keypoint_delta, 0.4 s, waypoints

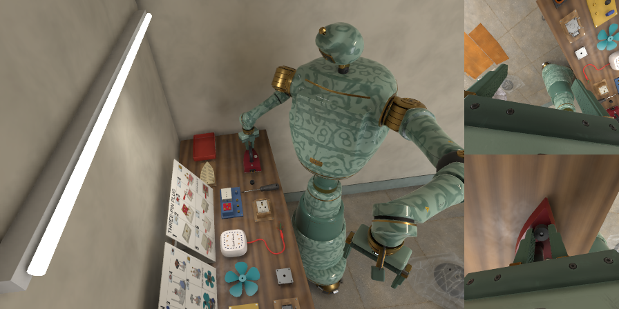R -14 1128 1268, 0 100 1, 90 0 43, 24. L 270 723 323, 0 100 0, -75 0 67, 110. Base. Camera 2037, -7 68 73, 99 11 0

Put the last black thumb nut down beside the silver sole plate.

R500498500522501493480500507 L500500500 B500500500
